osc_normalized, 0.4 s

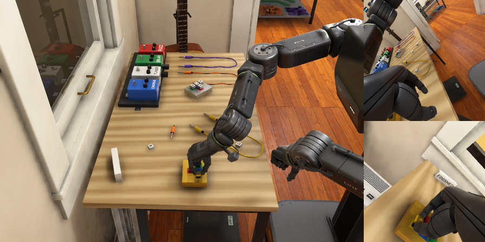R 569 155 49, 0 0 -100, 100 1 0, 3, tips 13 27 105, 13 49 106, 6 37 54, -9 35 48, -18 35 44. L 331 219 126, 0 0 -100, -18 98 0, 15, tips 13 -20 104, 13 -59 106, 5 -36 63, -8 -34 55, -18 -33 50. Base. Camera 580 838 801, 4 -78 -63, -100 -4 -1

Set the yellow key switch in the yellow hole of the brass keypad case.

[-0.005, -0.019, -0.001, 0.000, 0.000, 0.000, 0.99, 0.000, 0.000, 0.000, 0.000, 0.000, 0.000, 0.000, 0.000, 0.000, 0.000, 0.000, 0.000, 0.000, 0.000, 0.000, 0.000, -0.009, 0.002, 0.000, 0.000, 0.000, 0.62, 0.000, 0.000, 0.000, 0.000, 0.000, 0.000, 0.000, 0.000, 0.000, 0.000, 0.000, 0.000, 0.000, 0.000, 0.000, 0.000, 0.000, 0.000]
